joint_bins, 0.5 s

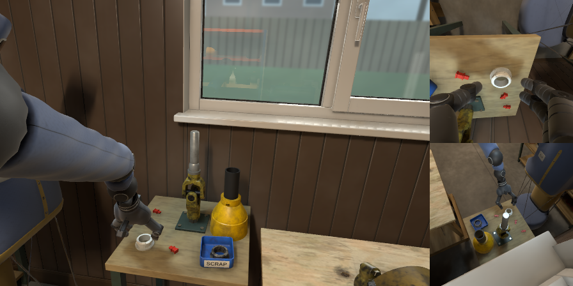R joints 115 29 -121 137 -35 -3 22, 492 57 778, -2 46 -89, -99 14 9, 78, tips 0 -51 177, 15 49 178, -15 49 178. Torso joints 493. Base. Camera 767 -661 1340, -5 95 -31, 100 7 4

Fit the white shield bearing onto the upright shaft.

127 127 128 128 128 127 128 130 128 128 128 128 128 128 128 128 128 128 128 128 128
